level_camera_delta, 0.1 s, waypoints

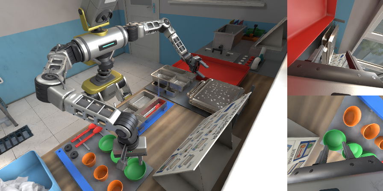R -78 555 312, -1 100 0, -100 -1 -4, 44. L 380 543 934, 44 16 -88, 7 -99 -14, 72. Base. Camera 1448, -4 61 79, 100 7 0

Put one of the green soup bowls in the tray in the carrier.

R500499500500502499500 L505501494500498500500 B500500500
